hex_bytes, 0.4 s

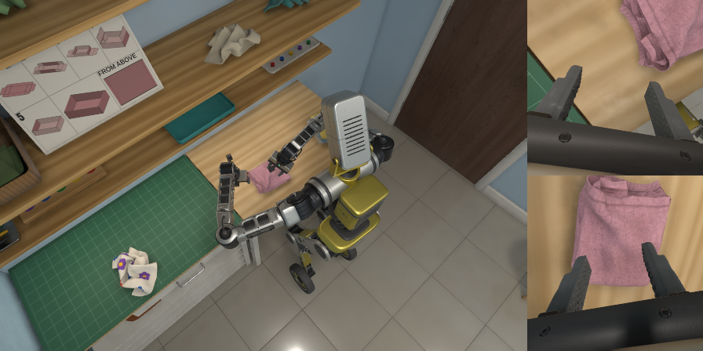R 18 1408 847, -30 95 12, -81 -32 50, 55. L -147 1398 778, 17 96 24, 99 -16 -5, 67. Base. Camera 2303, -2 86 50, 100 3 0

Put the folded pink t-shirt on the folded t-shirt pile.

7347FF80F8837CAB507947DD83D7F07D584D9235EA800800800
